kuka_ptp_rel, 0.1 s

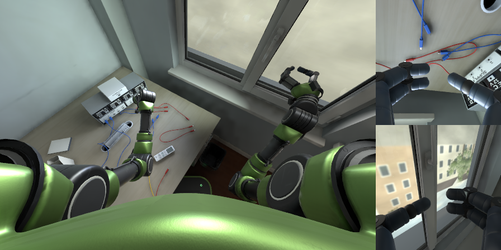R joints 35 0 140 1 -40 -91, 544 -437 1309, 99 10 13, -8 99 -11, 21, tips 0 -20 130, 12 19 131, -12 18 130. L joints 0 13 97 -41 -80 -106, 628 297 932, 30 5 -95, 29 95 14, 25, tips 0 22 129, 12 -20 131, -12 -20 131. Torso joints 668. Base. Head 0 62. Camera 97 0 1654, 47 0 -88, 0 -100 0

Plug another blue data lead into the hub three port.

R: PTP_REL {A1 0.04, A2 0.10, A3 -0.24, A4 0.06, A5 0.08, A6 -0.03}
R: GRIP(20.9)
L: PTP_REL {A1 -0.10, A2 0.10, A3 -0.18, A4 -0.09, A5 -0.02, A6 0.08}
L: GRIP(24.7)
SET_base({forward 1.7, left -1.2, turn_left -0.55})
